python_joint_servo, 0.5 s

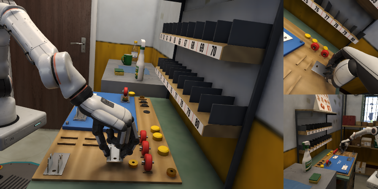R joints 26 23 89 32 50 -86, 719 -182 57, 12 3 -99, 94 32 12, 25, tips 21 42 176, 34 88 178, 9 88 177, -14 58 85, -30 57 77. Torso joints 338. Base. Camera 888 -692 423, -20 93 -31, 96 24 12
arm.servo_j([0.460, 0.399, 1.555, 0.558, 0.881, -1.496])
arm.gripper.move(0.025)
arm.move_thumb(0.021, 0.042, 0.176)
arm.move_index(0.034, 0.088, 0.178)
arm.move_middle(0.009, 0.088, 0.177)
arm.move_ring(-0.014, 0.058, 0.085)
arm.move_little(-0.030, 0.057, 0.077)
torso.move(0.338)
base.move(0.000, 0.000, 0.000)

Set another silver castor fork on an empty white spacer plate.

arm.servo_j([0.238, 0.174, 1.788, 0.512, 0.718, -1.220])
arm.gripper.move(0.010)
arm.move_thumb(0.024, 0.072, 0.166)
arm.move_index(0.031, 0.074, 0.173)
arm.move_middle(0.008, 0.074, 0.172)
arm.move_ring(-0.014, 0.059, 0.080)
arm.move_little(-0.030, 0.058, 0.073)
